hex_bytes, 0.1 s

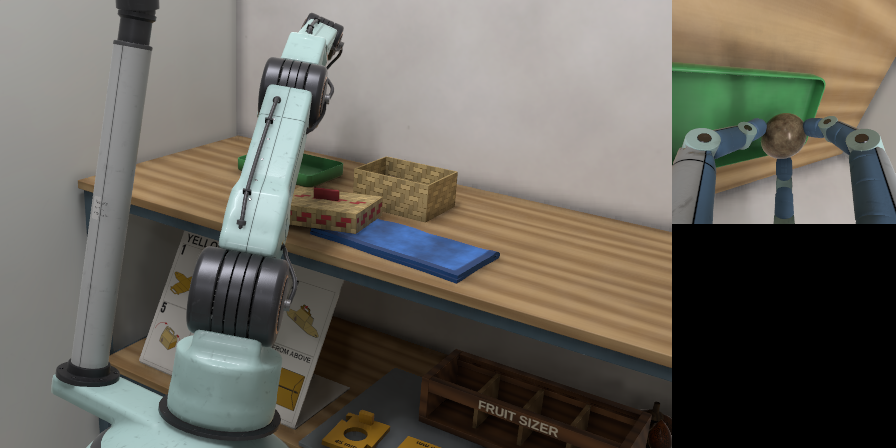R -98 458 1774, -31 89 33, -49 -44 75, 42, tips 0 -28 146, 25 15 146, -25 15 146. Base. Camera 536, 1 34 94, 100 -4 0

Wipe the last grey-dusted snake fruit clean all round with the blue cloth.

82D76A71F8057BA7C1CE9800800800800800800800800800800800800
